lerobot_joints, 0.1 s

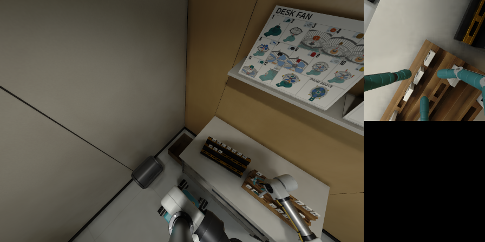R joints 68 68 -81 125 77 -85 56, 463 -312 114, 0 0 -100, 100 1 0, 49, tips 0 -31 199, 27 16 199, -27 16 199. Torso joints 434. Base. Camera 33 37 1127, 41 38 -83, 67 -74 -1
{"j1.pos": 68.3, "j2.pos": 68.2, "j3.pos": -80.6, "j4.pos": 124.7, "j5.pos": 76.8, "j6.pos": -85.4, "j7.pos": 55.8, "grip.pos": 28, "thumb_x.pos": 0.0, "thumb_y.pos": -31.1, "thumb_z.pos": 199.4, "index_x.pos": 27.0, "index_y.pos": 15.5, "index_z.pos": 199.4, "middle_x.pos": -26.9, "middle_y.pos": 15.7, "middle_z.pos": 199.2, "t1.pos": 433.8, "forward.pos": 0.0, "left.pos": 0.0, "turn_left.pos": 0.0}

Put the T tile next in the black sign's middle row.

{"j1.pos": 66.2, "j2.pos": 69.3, "j3.pos": -81.4, "j4.pos": 123.7, "j5.pos": 74.9, "j6.pos": -82.9, "j7.pos": 54.5, "grip.pos": 28, "thumb_x.pos": 0.0, "thumb_y.pos": -31.9, "thumb_z.pos": 199.9, "index_x.pos": 26.5, "index_y.pos": 15.5, "index_z.pos": 199.5, "middle_x.pos": -26.6, "middle_y.pos": 15.3, "middle_z.pos": 199.3, "t1.pos": 433.8, "forward.pos": 0.0, "left.pos": -0.1, "turn_left.pos": 0.0}
